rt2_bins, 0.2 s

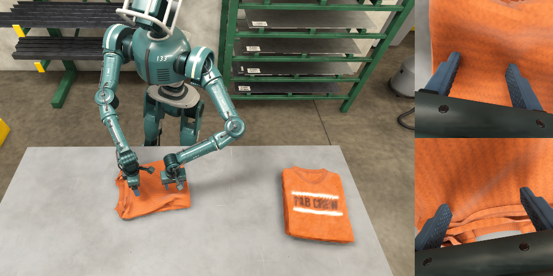R 519 101 855, 1 0 -100, 82 57 1, 90. L 441 254 820, 1 -1 -100, 57 -82 1, 60. Base. Camera 953 609 1974, -58 -22 -79, -39 92 3

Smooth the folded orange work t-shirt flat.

0 128 128 126 128 128 128 46 128 128 128 128 128 128 115 128 128 128
